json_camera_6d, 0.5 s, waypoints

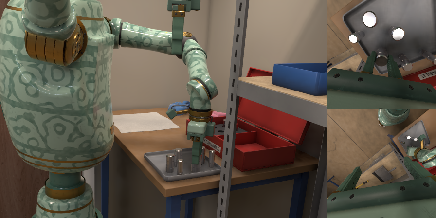R 28 -138 778, -5 97 25, 2 -25 97, 110. L 100 146 1065, -4 96 26, 28 -24 93, 29. Base. Camera 449, 5 -97 -25
{"right": {"position": [0.028, -0.138, 0.778], "rotation": [-0.999, -0.050, 0.007, 0.020, -0.250, 0.968], "gripper": 0.110}, "left": {"position": [0.100, 0.146, 1.065], "rotation": [-0.958, -0.116, 0.262, 0.283, -0.238, 0.929], "gripper": 0.029}, "base": [0.000, 0.000, 0.000]}

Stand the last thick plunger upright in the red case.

{"right": {"position": [0.028, -0.138, 0.778], "rotation": [-0.999, -0.049, 0.007, 0.020, -0.249, 0.968], "gripper": 0.110}, "left": {"position": [0.102, 0.099, 1.053], "rotation": [-0.958, -0.114, 0.263, 0.283, -0.238, 0.929], "gripper": 0.000}, "base": [0.000, 0.000, 0.000]}
